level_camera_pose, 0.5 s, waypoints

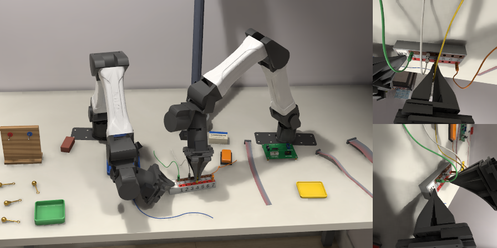R 8 1130 1390, 83 53 18, 51 -85 12, 0. L 81 1115 1404, 10 87 -49, 99 -2 16, 5. Camera 1160, 3 55 83, 100 -5 0
R502782597583553518551415512000 L520779601510587451599498516005

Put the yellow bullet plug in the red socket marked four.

R502782598 L521780601498586448600504502000
